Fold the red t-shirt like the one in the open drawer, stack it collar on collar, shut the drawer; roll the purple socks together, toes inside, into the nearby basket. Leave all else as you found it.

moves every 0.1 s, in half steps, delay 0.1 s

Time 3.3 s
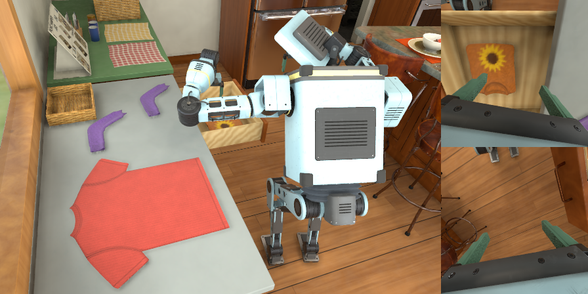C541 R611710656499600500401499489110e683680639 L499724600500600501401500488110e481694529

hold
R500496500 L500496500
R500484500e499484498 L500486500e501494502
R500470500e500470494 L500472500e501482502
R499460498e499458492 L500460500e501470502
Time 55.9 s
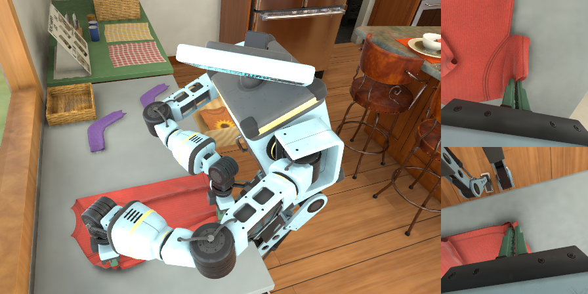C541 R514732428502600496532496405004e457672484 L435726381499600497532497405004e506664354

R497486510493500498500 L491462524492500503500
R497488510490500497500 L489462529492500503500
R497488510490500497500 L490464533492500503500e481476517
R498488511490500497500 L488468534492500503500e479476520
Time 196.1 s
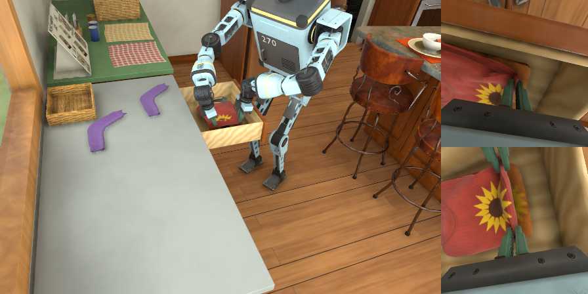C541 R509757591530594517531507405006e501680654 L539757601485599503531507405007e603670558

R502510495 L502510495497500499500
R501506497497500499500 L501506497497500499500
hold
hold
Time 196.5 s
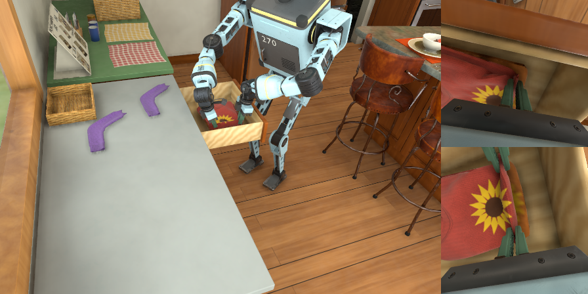C541 R510759590531594515531505405006e502681654 L540759600485599500531505405007e603671558

R502500493496498499516 L502500493497498499515
R504500486493498498532 L504500486493498498531
R505498484488500496500 L504498482486500496500
R505498484481500494526 L504496482481500494523
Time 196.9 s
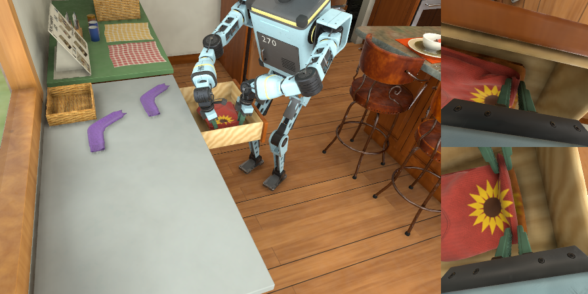C541 R510759588532594512532501405027e501681654 L540759598486599496532501405030e602670558

R502496489478500493500 L504496486478500493500e470484512
R503496490478500493500 L503496490478500493500
R503498490481500494500 L503496490481500494500
R504500492485500494492 L503500490485500494492
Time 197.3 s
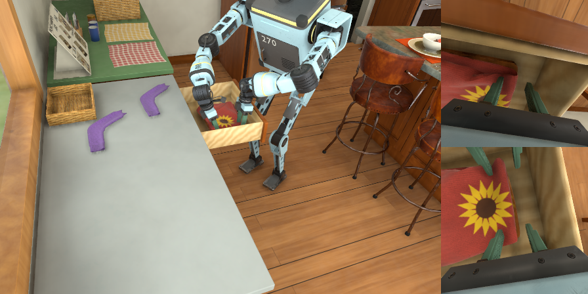C541 R511758585537593497532485406046e495682661 L541758595492598481531485406046e596668561

R503500490488500496500 L503500490488500496500
R503504490490500497493 L504504492490500497488
R502508493 L502508493
R502510495 L502510495
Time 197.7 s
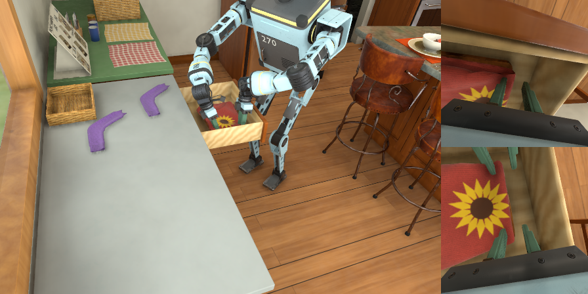C541 R512758583539591489531476408032e494684663 L542759593494596473531476408032e594668562

R502512495 L502510495
R501510497 L501510497
R501496497 L500498500
R500484500500500500497 L500484500500500500497
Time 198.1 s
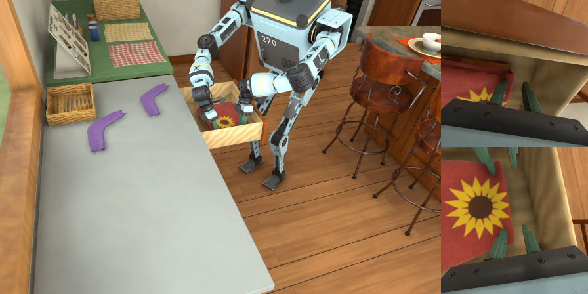C541 R512760583539591490531476408032e495684662 L542760593494596473531476408032e595669562

R499468503502500499497 L498466501503500501497
R498452505504500501503 L498452505504500501500
R497436510508500504500 L497438510507500502503e508460487
R495426516512500504504 L495426516511500502507e511452483
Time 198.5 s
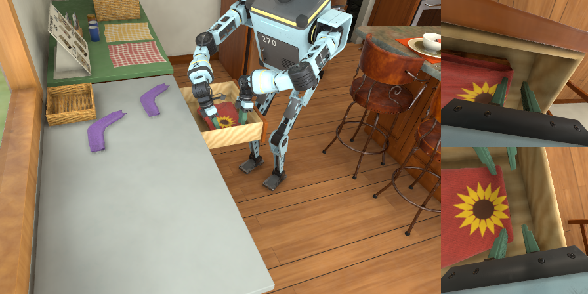C541 R512751583539592492531478407032e491679663 L542752593494597475531479407029e596663560

R493418522512500504500 L493418522514500504500e514454485
R490414527512500504504 L492414526512500504504e513456487
R488410532514500504500 L489412531512500504500e508456493
R489414537514500504500 L489416535514500504500e505460496
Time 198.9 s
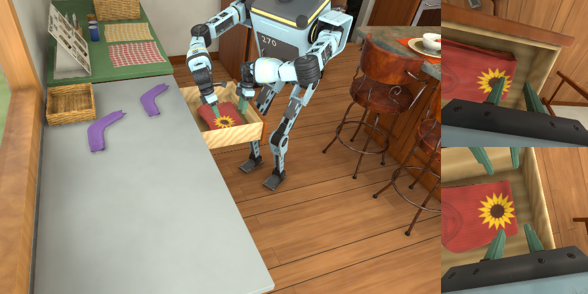C541 R510733589535594500532488406040e484668666 L540733599490598485531488406040e599653557

R488420540514500504500 L486422539514500504500
R486434541513500502500 L486434541511500502500
R488448532509500501500 L488448534509500501500
R491464524507500502500 L491464524507500502500
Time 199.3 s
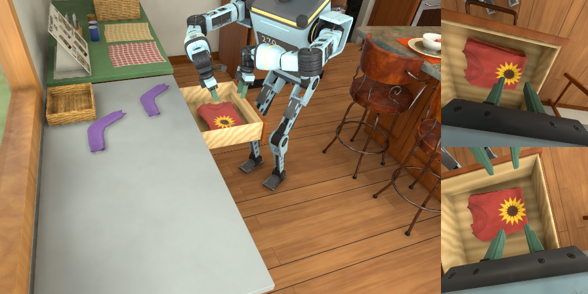C541 R507717597533594509531498405040e479660670 L537717607487599494531498405040e598647558

R498482511 L496482512
R499494503
hold
hold
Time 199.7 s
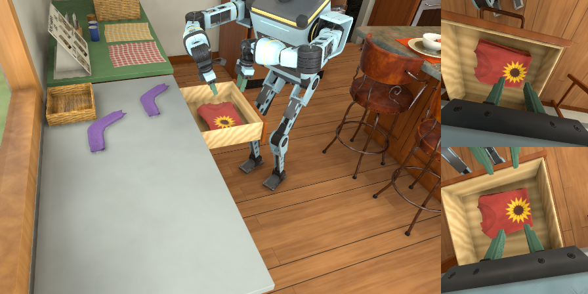C541 R506713599532594511532500405040e478659671 L537714609487599496532501405040e598646558

R508500506499500504497e496488506 L503498490499498498500
R518498515497498510493 L509494482501498497500
R525498525494496515500 L514490472502496495500
R534498533492496520494 L517488464502496493500
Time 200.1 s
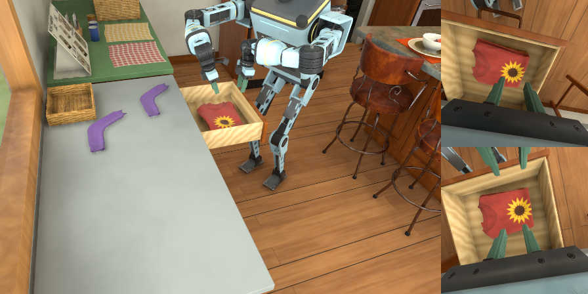C541 R510713603526596509533500406033e476656673 L538712606489599497533501406040e600645556

R543498540491494524500 L524484458502494493500e537484483
R551498544490494527494 L531482454503492490500e539480485
R556498546491494524500 L534480450503492490500e545488483
R561502549493490522494 L529478448502490493500e549492481
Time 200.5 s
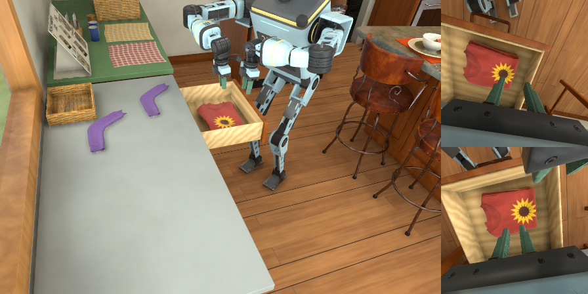C541 R520712612509600503536500407021e474652676 L545709596494600497537500407040e610642553

R564506546491488524500 L532478451505488490500e545492485
R562502545490490520485 L535482454504490492500e548492486
R564508546493488515500 L536482456502490495500e551492487
R566512545494486513500 L536482458501490496500e551492489
